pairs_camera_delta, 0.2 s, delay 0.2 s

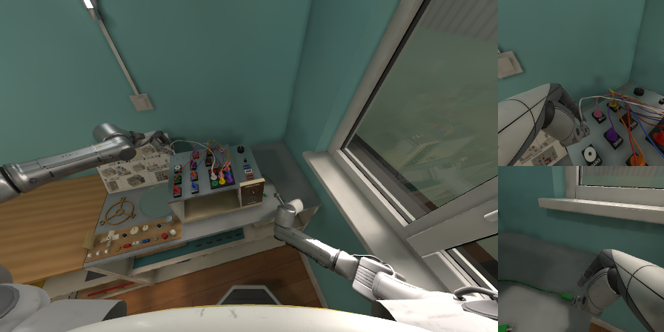R 216 207 919, -16 21 96, 95 -24 21, 10, tips 16 32 134, 17 70 135, 7 47 80, -11 43 71. L -355 -70 760, 45 56 69, 0 78 -63, 0, tips 17 -40 134, 19 -61 135, 7 -49 68, -11 -46 60. Base. Head 0 49. Camera 1636, 0 -66 -75

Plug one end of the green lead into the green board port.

R: position x=-5 y=+4 z=+26 rotation rx=+0.0 ry=-0.6 rz=-0.8 grip=-1 thumb thumb_x=+0 thumb_y=+0 thumb_z=+0 index index_x=+0 index_y=+0 index_z=+0 middle middle_x=+0 middle_y=+0 middle_z=+0 ring ring_x=+0 ring_y=+0 ring_z=-1 | L: position x=+0 y=+41 z=+20 grip=+1 thumb thumb_x=+3 thumb_y=-28 thumb_z=-12 index index_x=+4 index_y=+28 index_z=-14 middle middle_x=+0 middle_y=+0 middle_z=+0 ring ring_x=+0 ring_y=+0 ring_z=+0 | base forward=+0 left=+0 turn_left=+0.0 | head pan=-0.1 tilt=+0.0
